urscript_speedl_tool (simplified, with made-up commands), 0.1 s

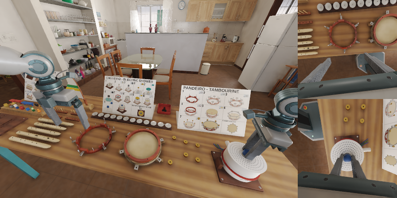R 419 438 252, 0 100 0, 42 0 91, 29. L -338 350 332, 0 100 0, 99 0 -15, 128. Base. Camera 586, 0 55 83, 100 0 0

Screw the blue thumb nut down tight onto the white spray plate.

right: speedl(in_tool([0.000, 0.000, 0.000, 0.00, 0.00, 0.00]), a=5)
right: rq_move(255)
left: speedl(in_tool([0.000, 0.000, 0.000, 0.00, 0.00, 0.00]), a=5)
left: rq_move(0)
set_base([0.000, 0.000, 0.00])
